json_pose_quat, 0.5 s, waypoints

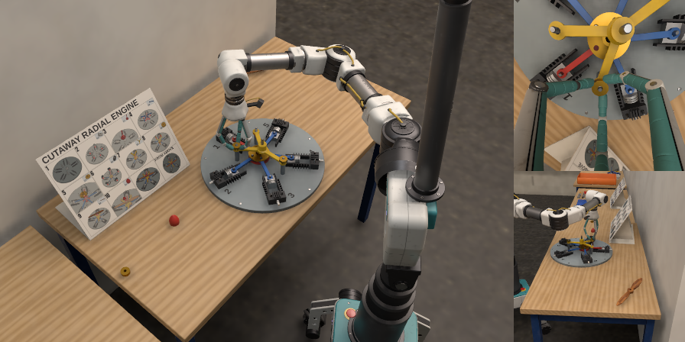R 554 -356 86, 1 0 -100, 9 100 0, 21, tips 0 -15 198, 17 3 198, -11 13 198. Base. Camera 273 819 1346, 12 -64 -76, -99 -17 -1
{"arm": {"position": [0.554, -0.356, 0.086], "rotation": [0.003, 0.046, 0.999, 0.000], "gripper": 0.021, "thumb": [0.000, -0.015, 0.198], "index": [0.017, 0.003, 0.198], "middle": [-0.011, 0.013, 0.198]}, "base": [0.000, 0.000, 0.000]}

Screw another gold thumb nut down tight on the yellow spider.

{"arm": {"position": [0.554, -0.355, 0.088], "rotation": [0.004, 0.050, 0.999, 0.000], "gripper": 0.036, "thumb": [0.000, -0.025, 0.198], "index": [0.024, 0.011, 0.199], "middle": [-0.020, 0.016, 0.198]}}
